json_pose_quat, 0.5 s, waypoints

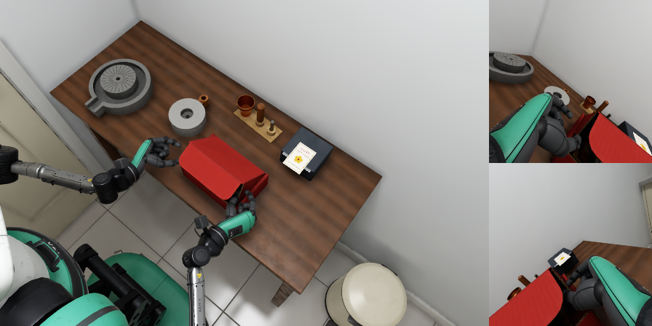R 513 -181 930, 74 56 -38, 61 -79 2, 0, tips 16 38 124, 16 60 125, 7 44 65, -10 42 58, -22 41 53. L 492 40 946, 69 -59 -41, -65 -76 0, 21, tips 15 -22 124, 15 -72 125, 6 -43 75, -10 -41 66, -21 -40 59. Base. Camera 227 -416 1882, 34 27 -90, 62 -78 0
{"right": {"position": [0.513, -0.181, 0.930], "rotation": [0.170, -0.784, -0.273, -0.530], "gripper": 0.000, "thumb": [0.016, 0.038, 0.124], "index": [0.016, 0.060, 0.125], "middle": [0.007, 0.044, 0.065], "ring": [-0.010, 0.042, 0.058], "little": [-0.022, 0.041, 0.053]}, "left": {"position": [0.492, 0.040, 0.946], "rotation": [0.188, 0.787, -0.292, 0.511], "gripper": 0.021, "thumb": [0.015, -0.022, 0.124], "index": [0.015, -0.072, 0.125], "middle": [0.006, -0.043, 0.075], "ring": [-0.010, -0.041, 0.066], "little": [-0.021, -0.040, 0.059]}, "base": [0.000, 0.000, 0.000]}

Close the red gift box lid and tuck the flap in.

{"right": {"position": [0.513, -0.180, 0.928], "rotation": [0.169, -0.787, -0.270, -0.528], "thumb": [0.016, 0.044, 0.123], "index": [0.017, 0.053, 0.123], "little": [-0.021, 0.041, 0.052]}, "left": {"position": [0.513, 0.058, 0.984], "rotation": [0.170, 0.798, -0.422, 0.395], "gripper": 0.027, "thumb": [0.015, -0.017, 0.124], "index": [0.015, -0.076, 0.125], "middle": [0.006, -0.043, 0.074], "little": [-0.021, -0.039, 0.059]}}
